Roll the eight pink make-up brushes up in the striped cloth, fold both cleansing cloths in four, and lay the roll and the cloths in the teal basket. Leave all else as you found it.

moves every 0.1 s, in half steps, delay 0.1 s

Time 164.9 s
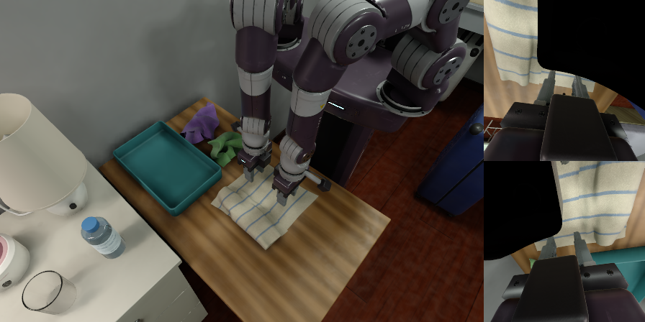C553 R509685378500600500432500427037e509558377 L532686358499600500568501573036e543560363

R540524545 L544526547501500498503
R528528530 L530528533
R515524519 L518524518
R507514508 L509512509
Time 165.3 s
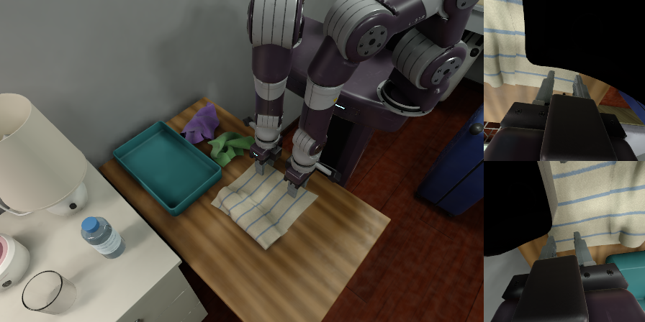C553 R515690385500600500432500427037e514565374 L539692365499600500568500573039e548565369

hold
hold
hold
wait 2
R503506504 L499508502
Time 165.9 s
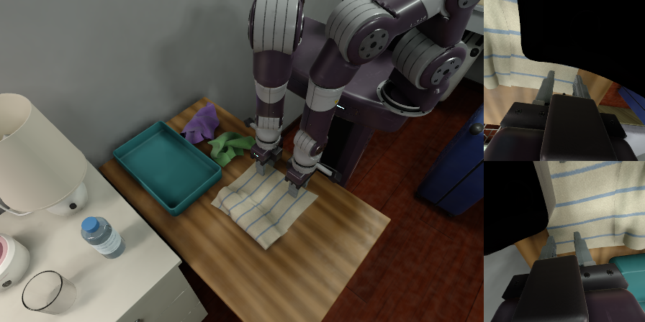C553 R515691385500600500432500427037e514565374 L539692366500600500568500573039e549566369

R504514504 L501514503500498500500
R504516506 L501518503
R504516506 L499516502
L501508503498500499500
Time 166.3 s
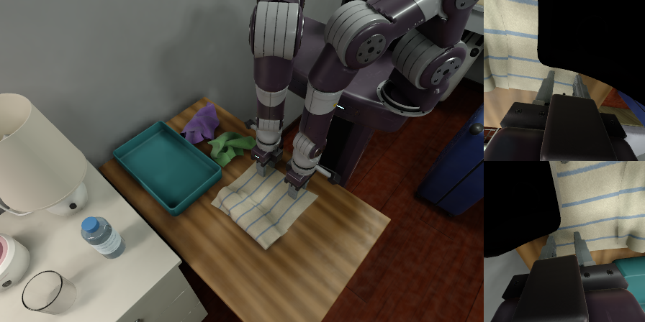C553 R516694386500600500432500427037e514569373 L539696366500600500568500574039e549570369

hold
hold
hold
L502500501
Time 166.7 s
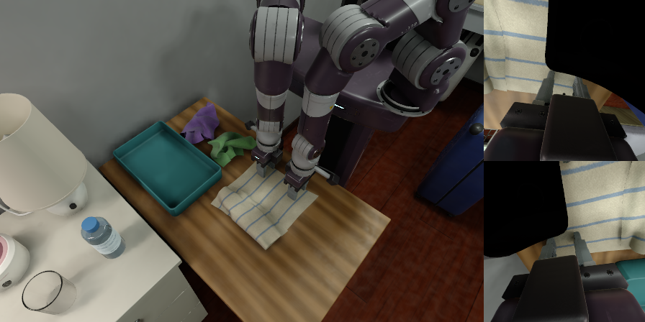C553 R516695386500600500432500427037e514570373 L539696366500600500568500574039e547570369

R499502502
L502502501
R502502501
R502502501 L501502503
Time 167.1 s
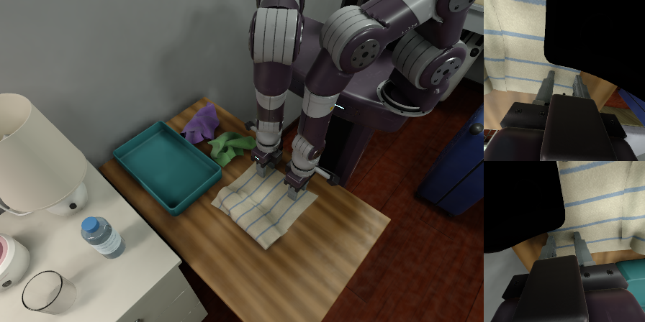C553 R516696386500600500432500427037e514570373 L539697366500600500568500574039e547570369

R501504503 L501504503
R501504503500500500496 L500502500500500500490
R500502500 L500502500500500500490
R498502499500500500490 L500502500500500500496
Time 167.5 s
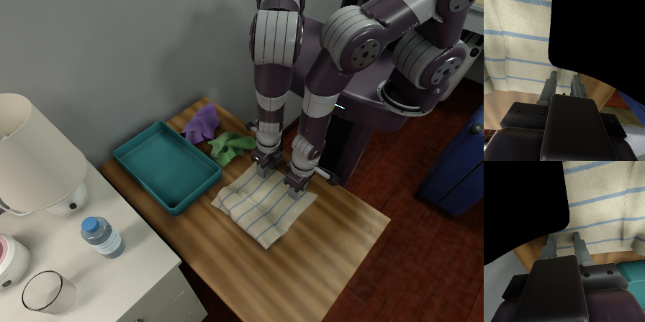C553 R516696386500600500432500427033e514571372 L539697366500600500568500574029e547570369

R498502499 L500502500
R498502499500500500496 L498502499500500500494
R497502496
R497502496500500500494 L499502497500500500496
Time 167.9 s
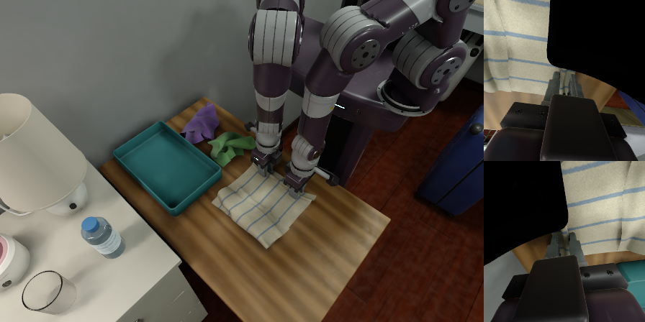C553 R515696386500600500432500427022e514571373 L539697366500600500568500574021e547570369

L497502496
R498502499500500500496 L496502498500500500494
L496502498
R497502496500500500494 L499502497500500500495
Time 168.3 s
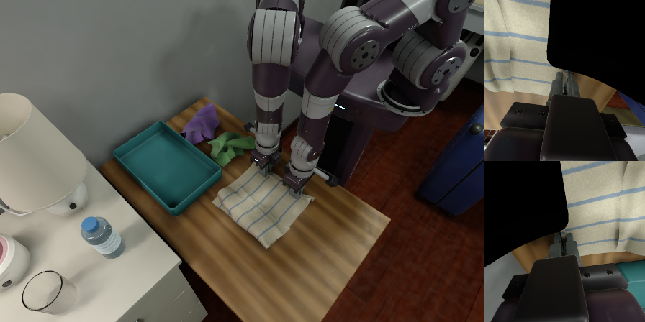C553 R515696385500600500432500427012e513571373 L538697365500600500568500574011e546570368

R496502496500500500494 L497502496500500500495
R496502496 L496502496
hold
hold
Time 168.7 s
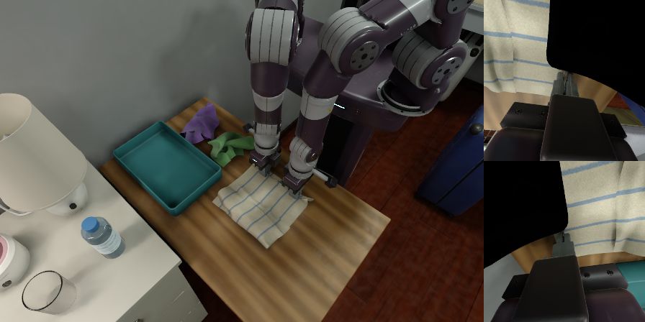C553 R514696384500600500432500427002e513571373 L537697364500600500568500574007e546570367

hold
L500504500
hold
L500502500
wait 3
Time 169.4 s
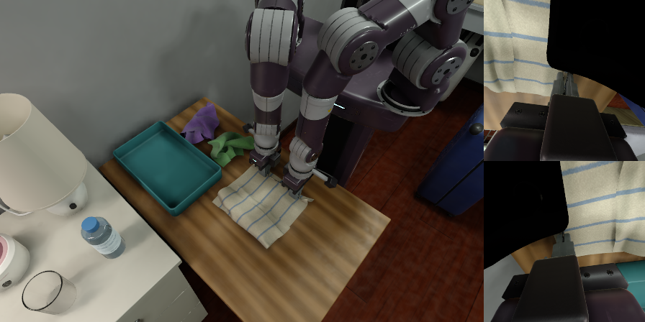C553 R514696384500600500432500427002e513571373 L537697364500600500568500574007e546570367

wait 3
L501502498
L501500498
R498494499 L499494497
R497484496 L497484496
R494468495 L494470495e506472501
R493458492 L491460491498500499500e517466502
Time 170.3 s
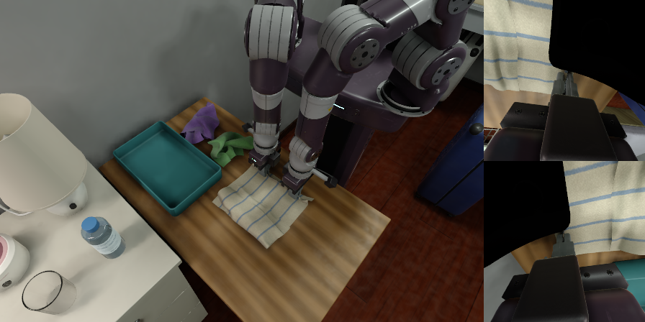C553 R513693383500600500432500427002e512567374 L536693363500600500568500574006e547567367

R488456487 L489456486
R486458484 L485458481
R483460480 L482460482
R481460479 L482460482
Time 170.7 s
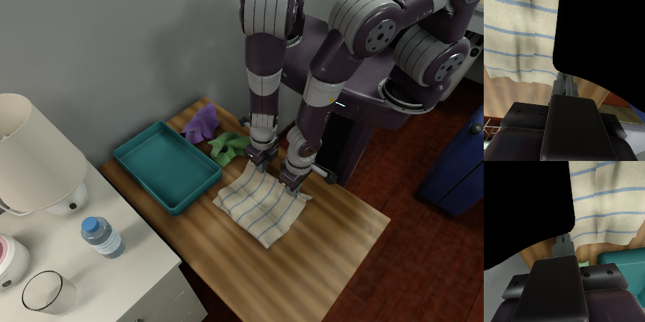C553 R510684380500600500432500427002e510557377 L533684359500600500568500574006e549559366

R479462478 L479462478
R479464478 L478466478
R477470475 L477470475
R474472471 L473472473
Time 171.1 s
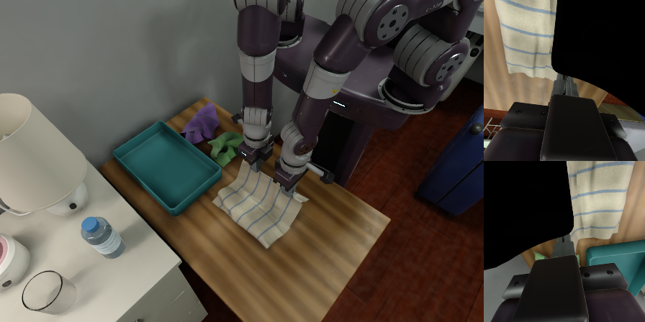C553 R506676375500600500432500427002e507550380 L528677354500600500568500574006e551554365

R474474471 L473474473
R472474470 L471474472
R471478470 L472480470
R470484467 L471486468
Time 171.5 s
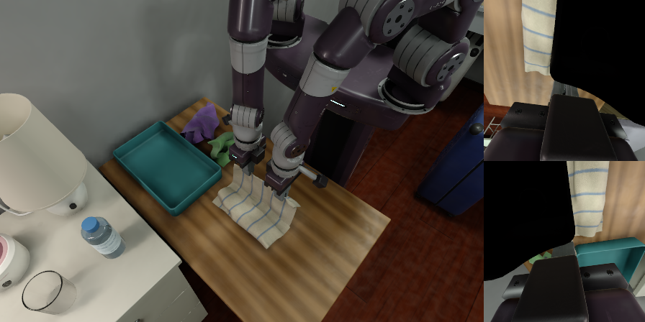C553 R499671368500600500432500427002e504546383 L522672348500600500568500574006e550552362

R470492467499500502500 L470492467
R468496466 L468496466
R468498466 L468498466
R470500467 L469500469499502502500
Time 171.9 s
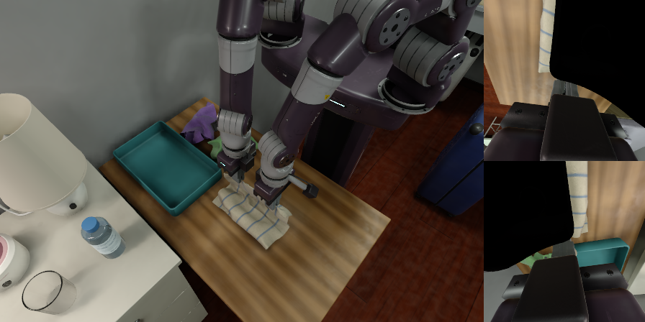C553 R492670360500600500432500427002e501547383 L515671340501600500568500574006e547555358

R471508470 L471508470
R472518470 L472516470
R472522470 L472522470
R472524470 L471522472
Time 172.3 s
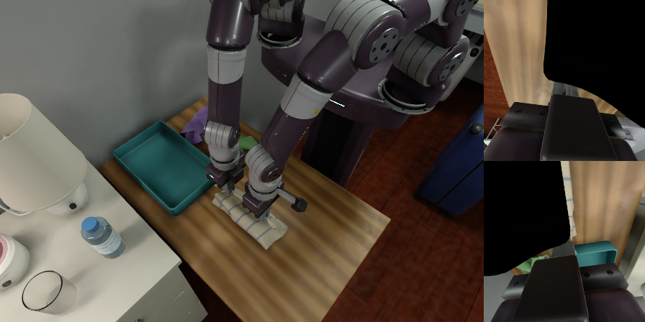C553 R486673353500600500432500427002e498553381 L509674333500600500568500573006e544560354

R475526474 L475526474
R479530476 L479530476
R481534479 L479534478
R484534483 L482534482
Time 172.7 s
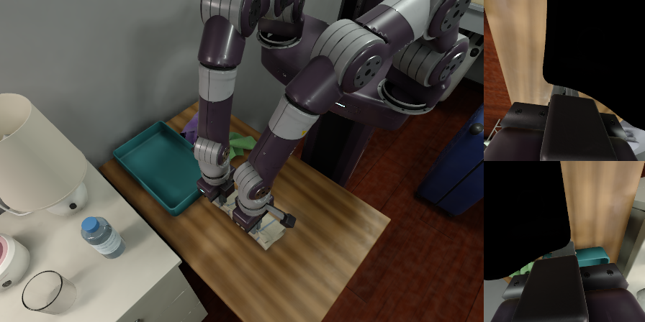C553 R481680348500600500432500427002e495562378 L503681327501600500568500573006e540569350

R487526487 L488526487
R491516491 L492516494
R497506496 L496506498
hold
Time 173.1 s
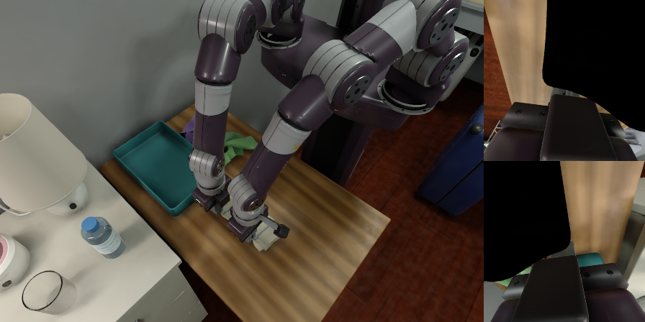C553 R479685345500600500432500427002e493567377 L501686325500600500568500573006e538574349

L502498501
hold
hold
hold
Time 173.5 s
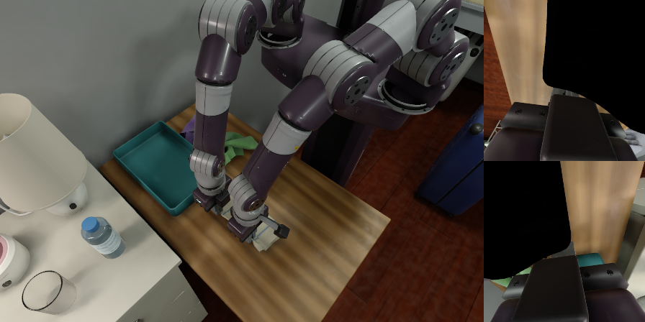C553 R479685345500600500432500427002e493567377 L501686325500600499568500573006e538574349

hold
hold
R500500500 L500500500
R496502498 L496502498
R494504495 L494504495
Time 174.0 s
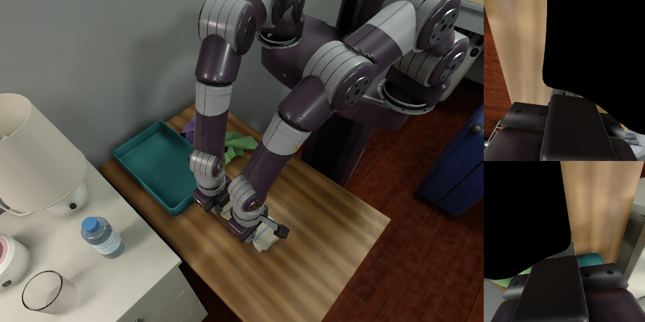C553 R478685345500600500432500427002e493567377 L501686325500600499568500573006e538574349

R491506491 L491504491
R491508491 L491506491502498501500
R491506491 L491506491
R490506488 L490506488
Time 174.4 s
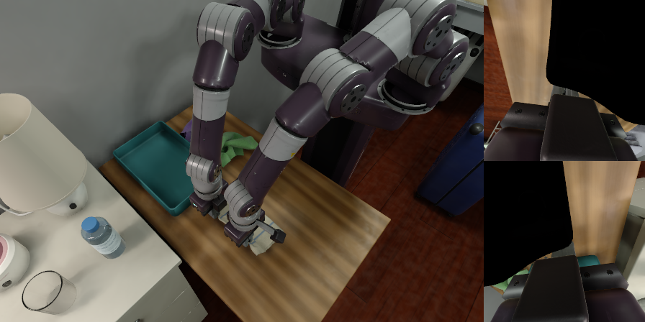C553 R476687343500600500432500427002e492570376 L499688323500600500568500574006e537577347

R492506489 L492508489
R491508491 L489508490
R491508491 L493508492
R491510491 L493508492
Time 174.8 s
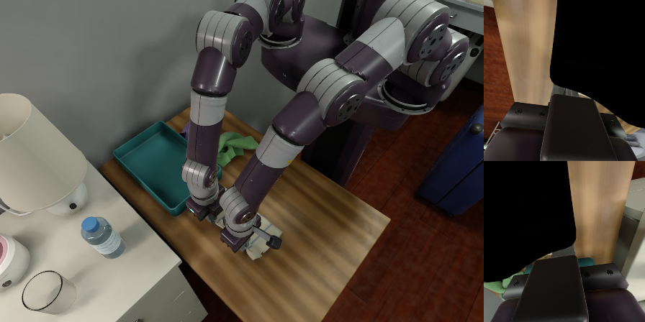C553 R474689340500600500432500427002e491574376 L497690320500600500568500574006e536581346

R493510492 L493508492
R496506496 L494506495
R497502496 L497504496
R498502499 L498502499
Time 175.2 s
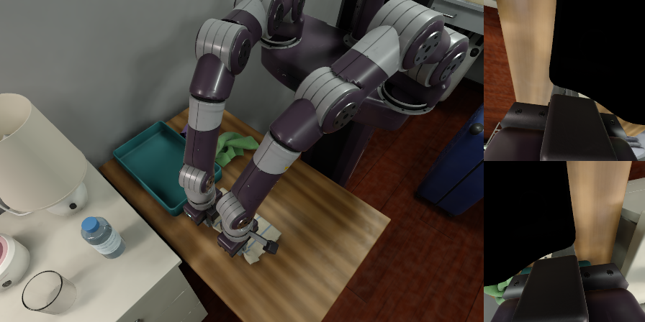C553 R472690339500600500432500427002e491577376 L495692319500600500568500574006e535583345

hold
hold
hold
hold
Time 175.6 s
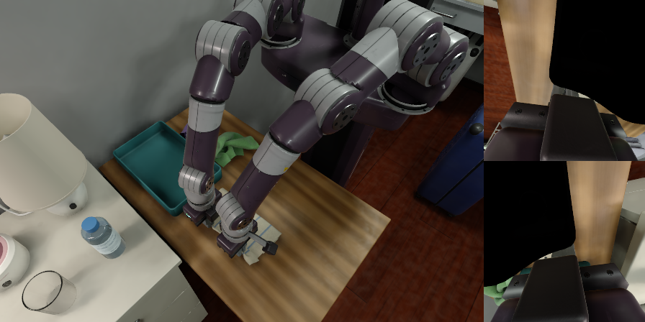C553 R472691339500600500432500427002e491577376 L495692318500600500568500574006e535584345

hold
hold
hold
hold
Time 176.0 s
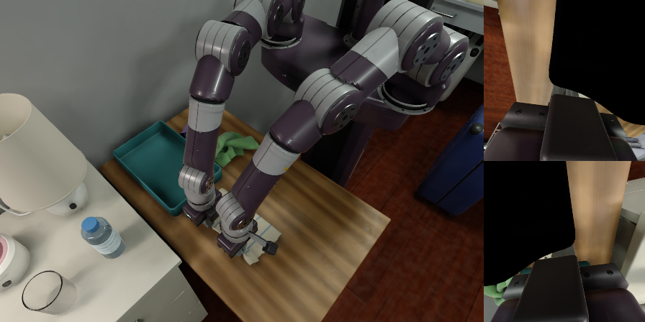C553 R472691339500600500432500427002e491577376 L495692318500600500568500574006e535584345

hold
hold
hold
hold
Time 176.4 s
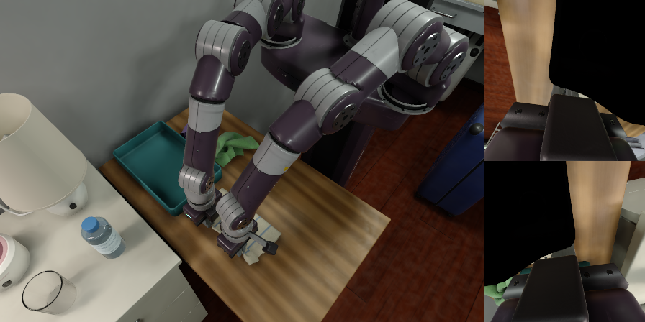C553 R472691339500600500432500427002e491577376 L495692318500600500568500574006e535584345

R504490504 L504490504
R507482508 L507482508
R511472514 L512470513
R515462519 L516464517
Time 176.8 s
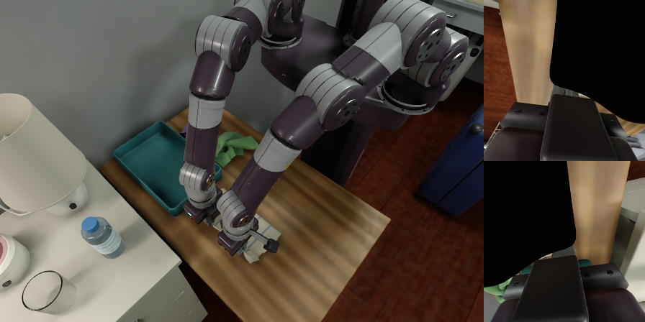C553 R473688340500600500432499427002e491573376 L496689320500600500568500574006e536580346

R519460521 L519460521
R522462522503498499500 L521462524
R522464522 L523466525
R521466524 L523466525
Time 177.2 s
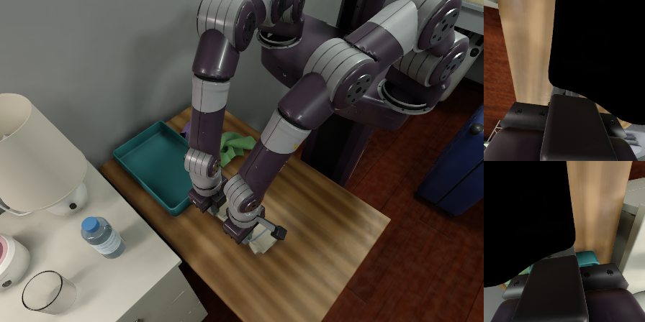C553 R478680344500600500433500426002e494563378 L500681324499600500568501574006e539570349

R522466527 L523466525
R524468528 L523468525
R526474529 L528474530
R529480530 L530480533
